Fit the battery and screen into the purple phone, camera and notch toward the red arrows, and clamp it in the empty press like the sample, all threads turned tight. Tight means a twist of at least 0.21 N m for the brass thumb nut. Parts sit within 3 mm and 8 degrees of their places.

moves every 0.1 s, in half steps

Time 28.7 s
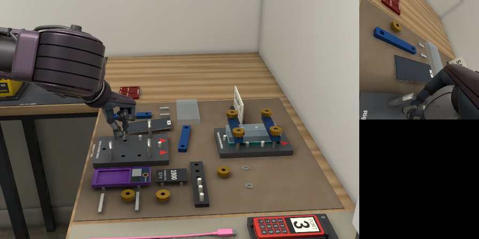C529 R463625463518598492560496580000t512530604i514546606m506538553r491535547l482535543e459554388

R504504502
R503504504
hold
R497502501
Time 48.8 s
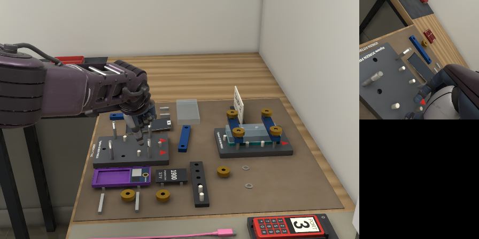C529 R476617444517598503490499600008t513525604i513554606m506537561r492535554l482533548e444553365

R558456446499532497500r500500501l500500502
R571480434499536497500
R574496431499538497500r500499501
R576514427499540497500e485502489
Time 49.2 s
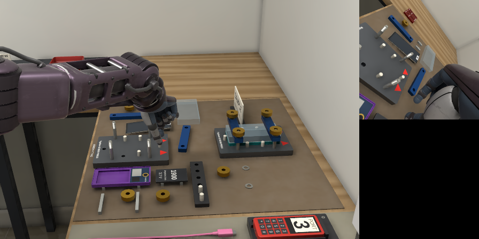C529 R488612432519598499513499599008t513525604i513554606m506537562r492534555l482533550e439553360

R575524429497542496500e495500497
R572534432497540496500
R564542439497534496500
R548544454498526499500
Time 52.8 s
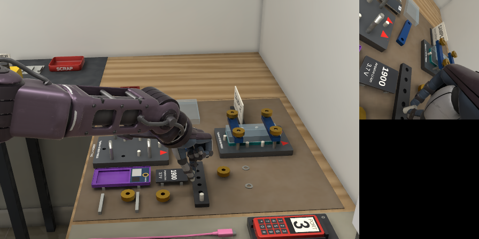C529 R501621418519598492540500592000t513530604i515545606m506537556r492534551l483533546e439555360

R412470565500470500500i501488496m500500498r500500498l500500498
R402482573500466500500t502511497i501489496m500500498r500500498
R399492574500464500500
R399500574499464502500
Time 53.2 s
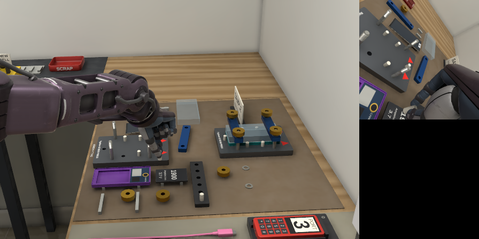C529 R484618431521598496519500598000t513530604i514545606m506537554r492534549l482533544e436554358

R399508574499464502500m500501499r500501499l500501499
R406516569500468500500
R419524559502472501500
R443528542502480501500e527498523
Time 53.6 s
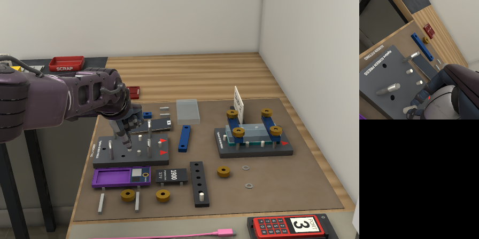C529 R467621444521598500498500600000t513530604i514545606m506538553r492534548l482534543e440555361

R464530525499488502500r499501499l500501500e519500520
R482520514500494500500e509504513
hold
hold
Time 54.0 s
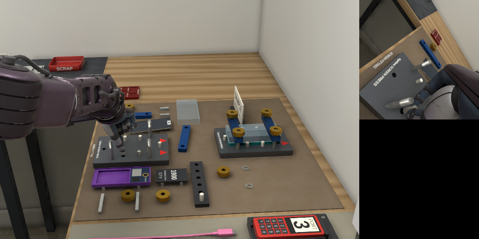C529 R464624446521598501495500600000t513530604i514545606m506538553r491535547l482535543e443556364

hold
hold
Rt503511496r500501499
hold
R500502500
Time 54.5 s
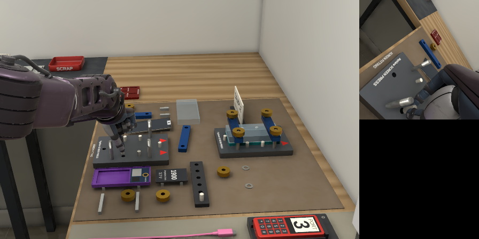C529 R464624446521598501495500600000t513530604i514546606m506538553r491536547l482535543e443556364

hold
hold
hold
R497502501501500503500
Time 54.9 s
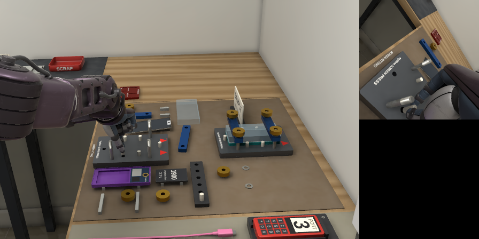C529 R464625446521598501495500600000t514530604i514546606m506538553r491536547l482535543e443556364

R497504501500500504500
R497506501
R498504504
R500504504
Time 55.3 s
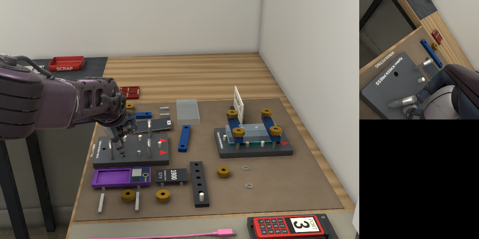C529 R464626446519598501495500600000t514530604i514546606m506538553r491536547l482535543e443556364

R502504505
hold
R499502502
R497502501
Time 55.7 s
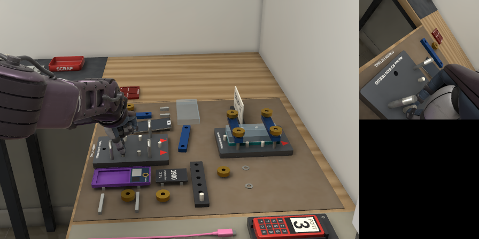C529 R464626446519598501495500600000t514530604i514546606m506538553r491536547l482535543e443556365

R497504501
hold
hold
hold
R499502502
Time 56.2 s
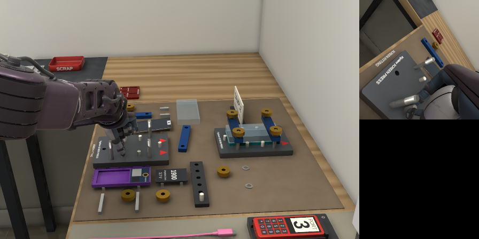C529 R464627446519598501495500600000t514530604i514546606m506538553r491536547l482535543e444556365

R499506502t501508498i501491497
Rt500503499i500497499
R497504501t500499500i500501500
Rt500497500i500503500
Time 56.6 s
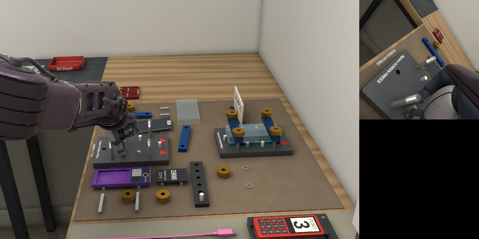C529 R465628446519598501495500600001t513529604i514547606m506538553r491536547l482535543e444557365

Rt500495500i500505500
Rt500493500i499509499m500499504r500499504l500500501
Rt500497500i499506499m500499506r500499503l500498505
Rt499500500m500499504r500498506
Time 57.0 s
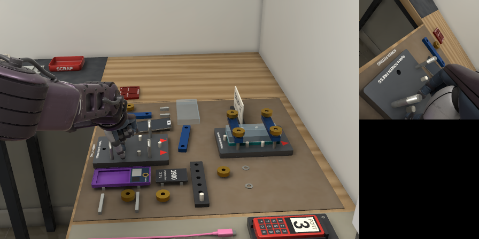C529 R464628446519598501495500600009t513524604i514553606m506537555r491535549l482535544e444557365

R500496500r500500503l500499502
R503482499m500500502r500500503l500500501
R507464494500502500500r500500502l501500501
R525458479500510500500l501499502
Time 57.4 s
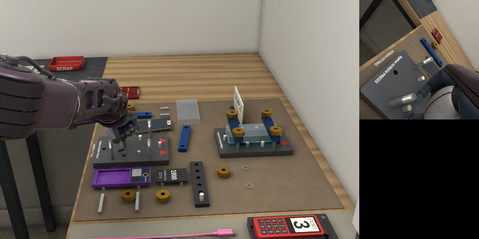C529 R465625446519598501495500600008t513525604i513555605m506537559r492534553l482533548e443556364

R545462459500518500500m499500502r500500502l501500501
R567472441500524500500r500500501l500500501
R579482431499528497500m500500502l500500501
R585494427499530497500m500500502l500500501
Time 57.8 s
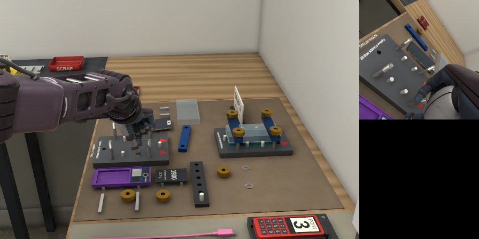C529 R474619437519598499507499600008t513525604i513555605m505536561r492534555l482533549e437555358

R588500424499532497500
R588506424498532499500
R587508426498532499500
R582512428498530499500
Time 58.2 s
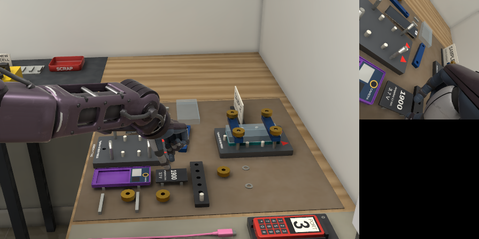C529 R493620420519598494530500595008t513525604i513555605m505536562r492534555l482533550e435556357

R574514435499526497500e512498508
R561514449499522497500e514498509
R544514463499516497500e513498510
R524510478
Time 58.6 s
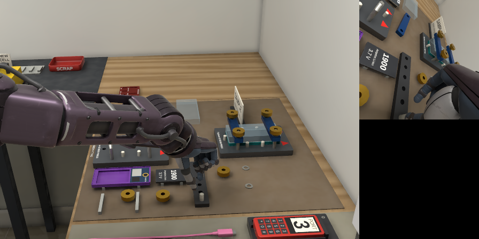C529 R505623410518598492543500590008t513525604i513555605m505536562r492534555l482533550e437556359

R509504491498504499500
hold
hold
hold
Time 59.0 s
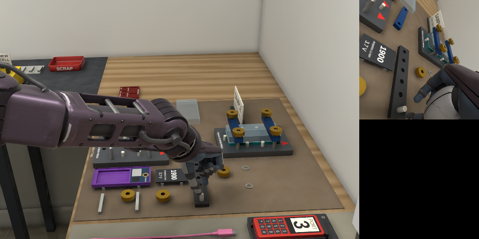C529 R507624408518598490545500589008t513525604i513555605m505536562r492534555l482533550e438555359

hold
hold
R498498504
hold
hold
R497498501
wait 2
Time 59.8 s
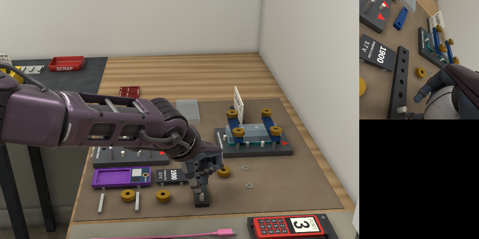C529 R507624408518598490545500589008t513525604i513555605m505536562r492534555l482533550e438555359

R497510501
R497522501
R499528502
R499526502
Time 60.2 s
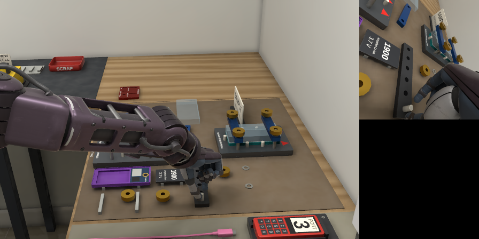C529 R507628408518598490545500589008t513525604i513555605m505536562r492534555l482533550e438556360

hold
R496506503
hold
Rt500505500i500496500
hold
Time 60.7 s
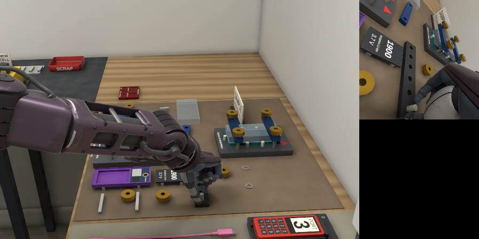C529 R507629408518598490545500589007t513526605i513554605m505536562r492534555l482533550e439557360

Rt500505500i500496500
Rt500505500i500496500
Rt500504500i500496500
Rt500505500i500496500
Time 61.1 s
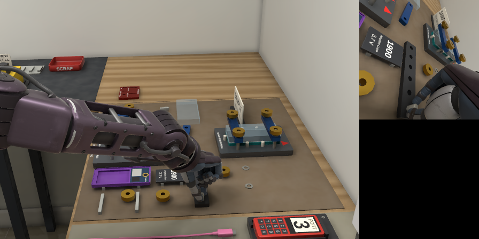C529 R507629408518598490545500589000t513531605i513550606m505536563r492534555l482533550e439557360

Rt500503499i500497499
Rt501507497i501493497m500500498r500500499l500500499
R497496501t501510496i502490496m500500497r500500498l501500498
R497482501
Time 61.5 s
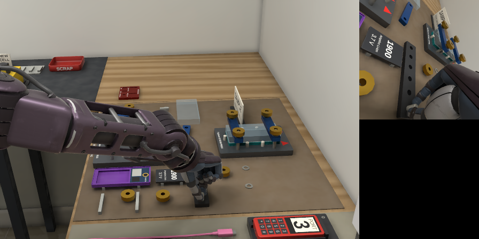C529 R507629408518598490545500589000t513532604i513548605m505537561r492534554l482533549e439557360

R496464505500498500500t501510497m500500497r500500498l501501498
R482446516500494500500m500500497r500500498l501500498
R464436530500488500500r500500498
R440440549500478500500m500500497r500500498l500500498
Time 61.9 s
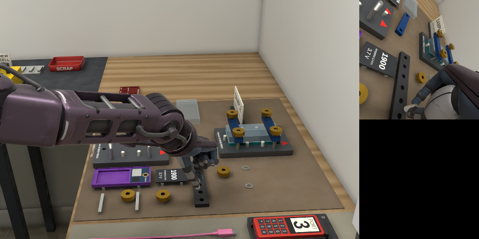C529 R504620411519598491542500591000t513532604i514548605m505537558r492534552l483533547e436555358

R422448563500472500500
R411460573500468500500m500500498r500500498l500500498
R407472576500466500500m500500498r500500498l500500498
R405484577500466500500
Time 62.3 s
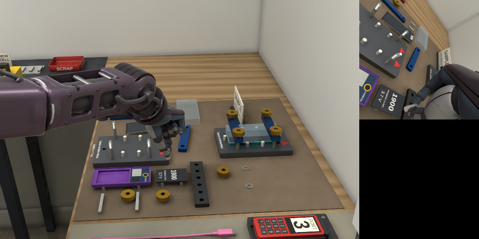C529 R491612422521598494526500597000t513532604i514548605m505537555r492534550l482533545e433554355

R404492579501466503500
R404498579501464503500m500501498r500501498l500501499
R404506579501464503500
R405516577500466500500
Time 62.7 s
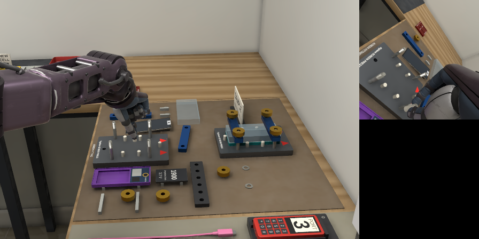C529 R470611439521598500500500600000t513532604i514548605m505538553r492535548l482534543e436554357

R407526576500468500500
R418538568500470500500
R434548555502476501500t502510496r499501499l500501500
R457552535502484501500e537498539
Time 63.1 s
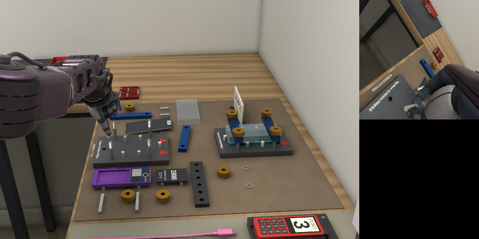C529 R455618452521598504481500598000t513533604i514548605m505538552r492535547l482534543e444556365

R475548519
R490530507500496500500
hold
hold
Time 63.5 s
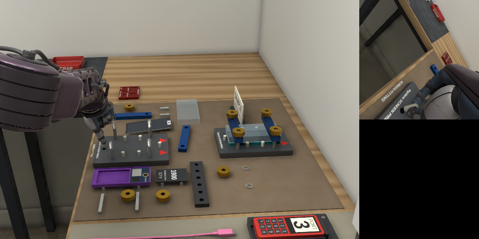C529 R452624454520598505477500597000t513533604i514548605m505538552r491536547l482535543e447556369

hold
R499502497500500504500
R500504496502500510500
R502506496
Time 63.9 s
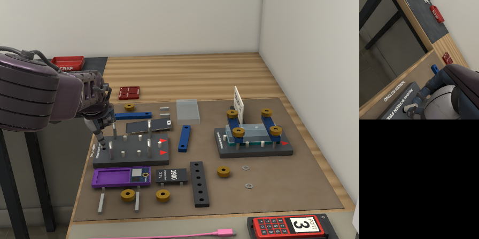C529 R452625453517598506477498597000t513533604i514548605m505538552r491536547l482535543e447556368

R502506501
R502504505
R502504505
hold
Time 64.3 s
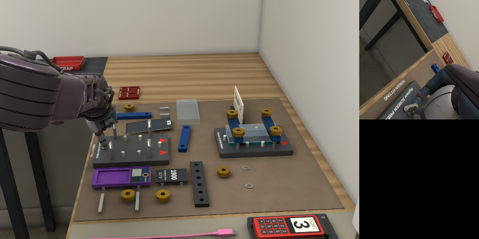C529 R453626454516599506477498597000t513533604i514548605m505538552r491536547l482535543e447556369

R497504501
hold
R497504501
hold
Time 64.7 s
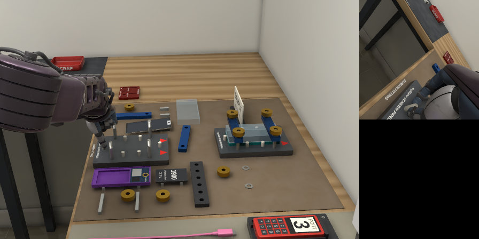C529 R452627453516599506477498597000t513533604i514548605m505538552r491536547l482535543e447556369

hold
hold
R499502502
R499506502t502507498i501493498
R497506501t500502499i500498499
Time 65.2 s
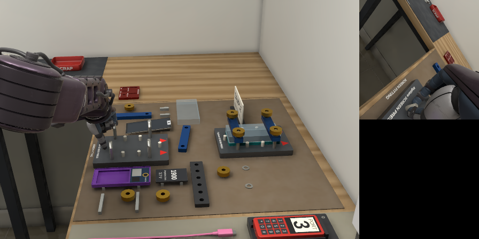C529 R453628453516599506477498597000t513532604i514549605m505538552r491536547l482535543e447556369

Rt500499500i500501500
Rt500497500i500503500
R499500502t500496500i500504500
hold
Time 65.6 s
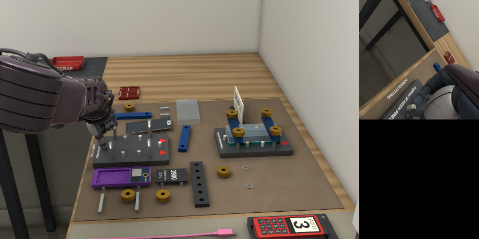C529 R452628453516599506477498597002t513530604i514551605m505538552r491536547l482535543e447557369

Rt500496500m500500502r500500501l500500501
Ri499501500m500500505r500498505l501498504
R499496502r500499504l500499504
R499476502m500499503r500499506l501498503
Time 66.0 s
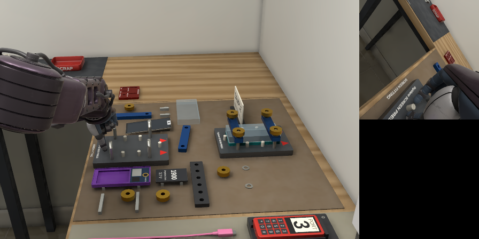C529 R453627453516599506477498597007t513526604i513554605m505538557r491534551l482534546e447557369

R503454499499502502500t500499500m500498504l501499502
R515438492r500499504l501499502
R531434481498504504500m500499503r500500502
R552444469497506505500m500500502l500500501
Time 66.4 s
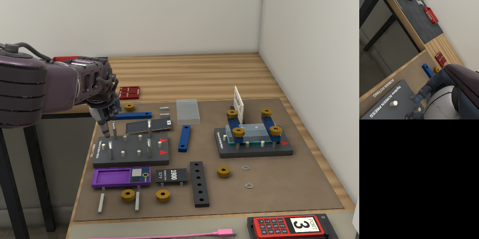C529 R455618452515599505478498598007t513525604i513554605m505536560r491534555l482532548e445553366

R565458460497508507500l500500501
R549478470497506505500m500501501
Rm500501501
R502498501499502502500
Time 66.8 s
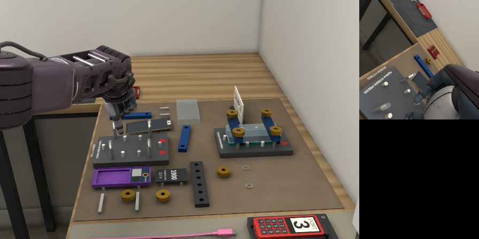C529 R464612446511599504482498598007t513525604i513554605m506536562r491534555l482532549e442552363

hold
R499500502
hold
Rt500499501i500502501
Rt499491502i499510502
Rt499479502i499523501
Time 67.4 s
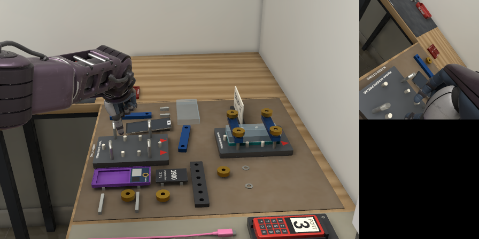C529 R464612446511599503483499598009t513524605i513555606m506536562r491534555l482532549e442552363

Rt500470499i500529498
Rt501473497i501525497
hold
hold
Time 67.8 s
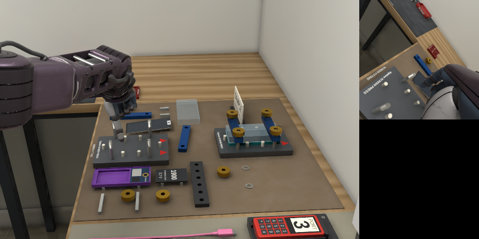C529 R464612446511599503483499598054t513494605i513586605m505537562r491534555l482532549e442552363

hold
hold
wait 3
R504486497t500503501i500496501
R510472493t500509499i499488497
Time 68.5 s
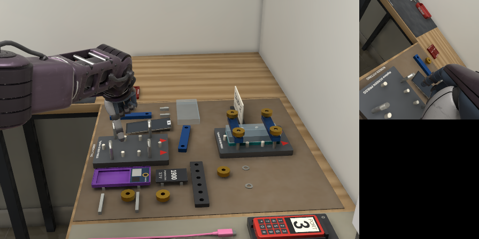C529 R465611446511599503483499598058t513491604i513586604m505537562r491534555l482532549e442552363

R525472485499504502500t500514494i500484490
R540488475497506505500t500514489i500488488
R561510464497508507500t499505494i500497494
R573528457498508510500t500503494i500500498
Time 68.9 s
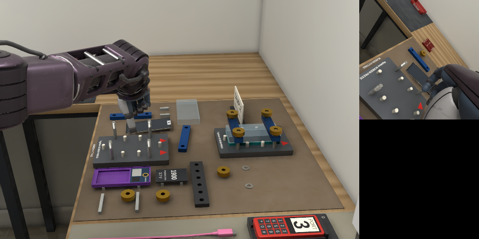C529 R473610440507600502487499599036t513505596i513572594m505537562r491534555l482532549e441552362

R579544453498510510500t500503499i500496499l500501500e513506515
R577552454498510508500t500502497i500499499l500501501
R568554459497510505500t500502500i500498500
R555556466497508505500t500500499i500502500
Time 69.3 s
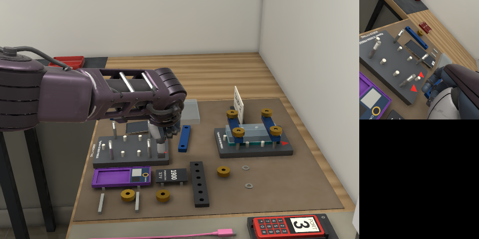C529 R487620431501600501493499600032t513508594i513570594m505537562r491534555l482533550e444554366

R540550477498506504500t500500499
R525542485
R510526493
hold
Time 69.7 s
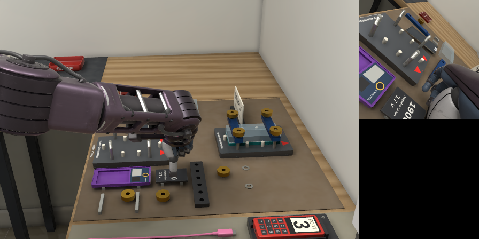C529 R492627428500600500495500600033t513508593i513571593m505537562r491534555l482533550e447557369

hold
hold
R499512502
R500524500
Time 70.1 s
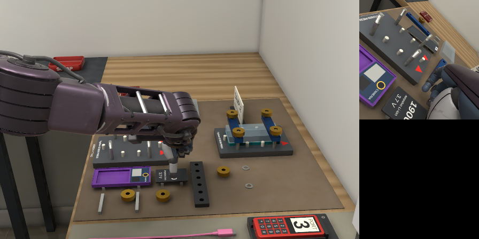C529 R492628428500600500495500600033t513508593i513571593m505537562r491534555l482533550e447558369

R500532500
R500528500
R497520501
hold
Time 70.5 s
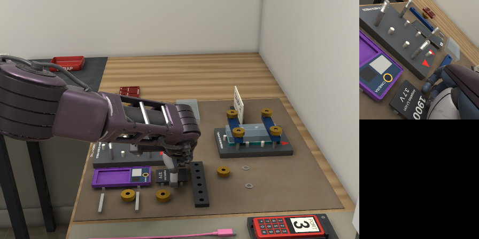C529 R492633428500600500495500600033t513508593i513571593m505537562r491534555l482533550e448560370

hold
Rt500505498i500495498
hold
hold
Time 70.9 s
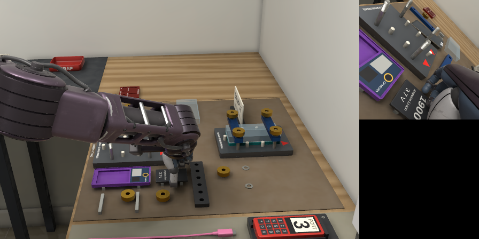C529 R492633428500600500495500600027t513512591i513567592m505537562r491534555l482533550e448560370

R499498502t501506499i501495499
Ri501495500
Rt500502500i500498500
Rt500502499i500497499l501500499
Rt500503499i501496499m500500498r500500498l501500498
Rt500505499i501495499m500500497
R497498501r500500498l500500498
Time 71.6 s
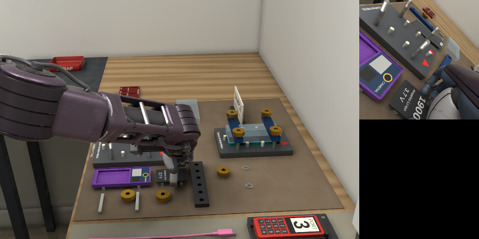C529 R492633428500600500495500600024t513514591i514565591m506537560r491534554l482533548e448560370

R497496501t500506499i501494499m500500497r500500498l500500498
R497494501t500507498i501493498r500500498
R497490501t501508498i501492497m500500497r500500498l500500498
R495480502
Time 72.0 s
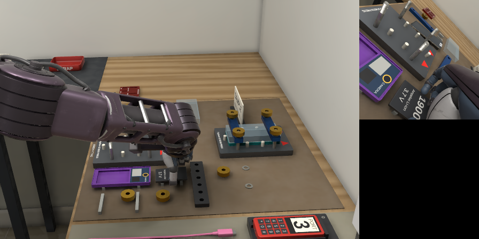C529 R492632428500600500495500600024t514514591i514565592m506537557r491534551l482533546e448560370

R487472500t500509498i501490497m500500498r500500498l500501498
R463468498e481478474
R439470498499500502500t500511497i502489496m500501498r500501498l501501498
R410478498
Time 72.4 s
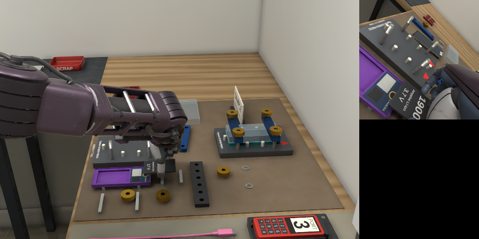C529 R484627428500600500495500600024t514514591i514565592m506537555r492534549l482534544e444556366

R395488497
R393496497m500500499r500501498l500501499
R408502499500500500500
R432512499
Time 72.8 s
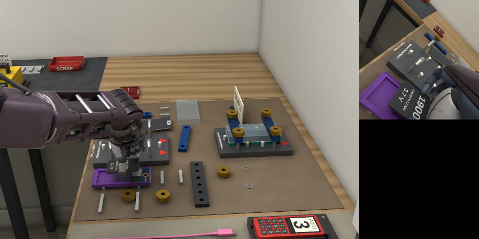C529 R468626427500600500495500600024t514514591i514565592m506537554r492535548l482535543e434556356

R453518500
R476512500
hold
R497500501
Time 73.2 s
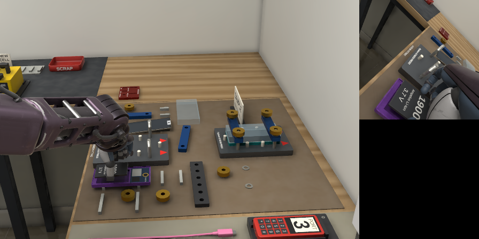C529 R461628427500600500495500600024t514514591i514565592m506537553r492535547l482536543e432557354

hold
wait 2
R501500503497500492500
R502504501494502484500
R502504501490502478500
